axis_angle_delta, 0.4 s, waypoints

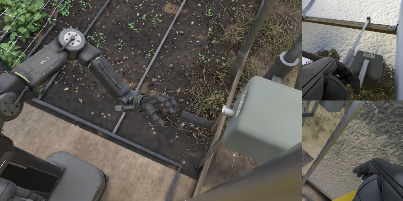R 345 49 1374, 0 0 -100, 100 0 0, 81, tips 13 -10 103, 18 89 104, 3 90 105, -11 90 102, -24 88 86. L 540 402 1183, 84 -52 14, -29 -66 -69, 44, tips 13 -11 104, 18 -67 106, 3 -68 105, -10 -68 102, -23 -70 91. Camera 632 132 1909, -20 37 -91, 91 41 -3

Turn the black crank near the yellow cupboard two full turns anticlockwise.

right position: 0.0 0.0 0.0
left position: 4.3 3.9 -1.5; rotation: -0.62 -0.78 0.11 30.1; gripper: 4.3; thumb: 0.0 0.0 0.0; index: 0.0 0.0 0.0; middle: 0.0 -0.1 0.0; ring: 0.0 0.0 0.0; little: 0.0 0.0 0.0
